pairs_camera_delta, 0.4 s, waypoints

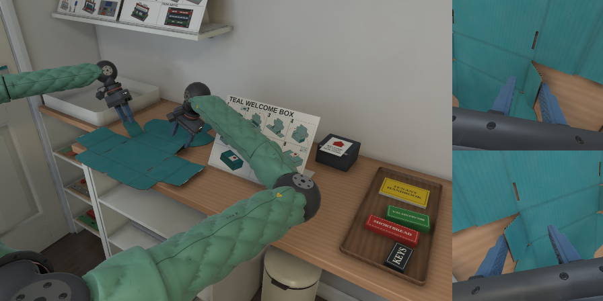R -169 -44 1234, -36 66 66, -75 -62 21, 60. L -401 -123 1366, 35 90 26, -76 11 64, 35. Base. Camera 661, 1 -86 -51

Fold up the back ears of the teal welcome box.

R: position x=-42 y=-23 z=+19 rotation rx=+0.2 ry=+0.0 rz=+0.1 grip=-25 | L: position x=+42 y=+5 z=-30 rotation rx=+0.1 ry=+0.1 rz=-0.1 grip=-1 | base forward=+0 left=+0 turn_left=+0.0
